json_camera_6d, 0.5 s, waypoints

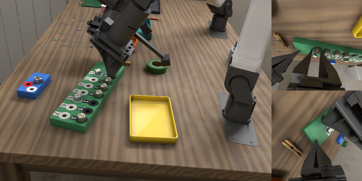R -80 -86 802, -38 93 -4, -36 -18 -91, 0. L -59 -48 740, -55 61 57, -27 51 -81, 26. Camera 407, 8 -83 -55
{"right": {"position": [-0.080, -0.086, 0.802], "rotation": [0.852, 0.331, -0.404, -0.362, -0.185, -0.914], "gripper": 0.000}, "left": {"position": [-0.059, -0.048, 0.740], "rotation": [0.793, 0.598, 0.118, -0.267, 0.515, -0.815], "gripper": 0.026}}

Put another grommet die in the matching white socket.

{"right": {"position": [-0.080, -0.086, 0.802], "rotation": [0.852, 0.332, -0.404, -0.361, -0.185, -0.914], "gripper": 0.000}, "left": {"position": [-0.059, -0.047, 0.741], "rotation": [0.794, 0.595, 0.121, -0.263, 0.516, -0.815], "gripper": 0.013}}
